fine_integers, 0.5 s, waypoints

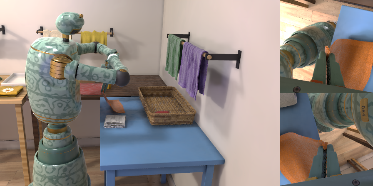R 296 38 156, -33 1 -94, -94 1 33, 4. L 305 239 153, -32 1 -95, 95 -1 -32, 4. Base. Camera 253 -1606 715, 16 93 -33, 99 -16 4
29597,3779,15610,20294,-20538,-3500,407,30488,23902,15334,-20573,-20270,3333,434,0,0,0

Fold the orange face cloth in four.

29472,3495,15851,20172,-20399,-3650,0,30381,23613,15568,-20456,-20138,3598,0,1,23,2
